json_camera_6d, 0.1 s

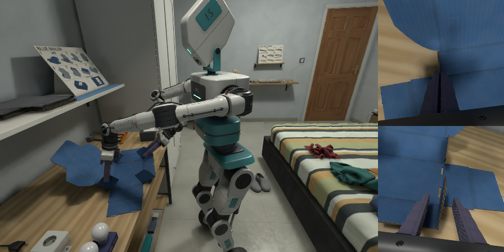R -270 168 1131, -76 65 6, -23 -36 91, 46. L -392 250 867, -21 93 31, -23 -36 90, 2. Base. Camera 616, -3 -93 -37
{"right": {"position": [-0.270, 0.168, 1.131], "rotation": [-0.610, -0.672, -0.421, -0.232, -0.356, 0.905], "gripper": 0.046}, "left": {"position": [-0.392, 0.250, 0.867], "rotation": [-0.949, -0.122, -0.291, -0.231, -0.358, 0.905], "gripper": 0.002}, "base": [0.000, 0.000, 0.000]}

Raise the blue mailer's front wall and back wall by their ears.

{"right": {"position": [-0.266, 0.169, 1.133], "rotation": [-0.610, -0.671, -0.422, -0.231, -0.359, 0.904], "gripper": 0.046}, "left": {"position": [-0.393, 0.251, 0.867], "rotation": [-0.947, -0.129, -0.296, -0.233, -0.359, 0.904], "gripper": 0.000}, "base": [0.000, 0.000, 0.000]}
